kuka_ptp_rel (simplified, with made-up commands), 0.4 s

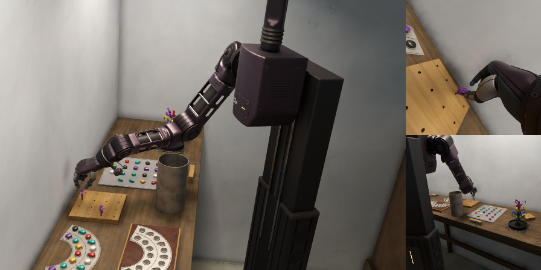R joints 23 14 -28 76 -12 -56 33, 582 -165 924, 15 -22 -96, 99 -5 17, 6, tips 13 26 105, 13 53 105, 6 37 62, -8 34 55, -18 33 50. Torso joints 861. Base. Camera 683 1199 1740, -32 -86 -41, -95 31 10

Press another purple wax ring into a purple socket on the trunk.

PTP_REL {A1 -0.19, A2 -0.72, A3 -0.06, A4 -3.20, A5 -1.34, A6 2.89, A7 1.14}
GRIP(12.1)
SET_thumb({thumb_x 0.5, thumb_y -3.6, thumb_z 0.0})
SET_index({index_x 0.0, index_y 4.0, index_z 0.2})
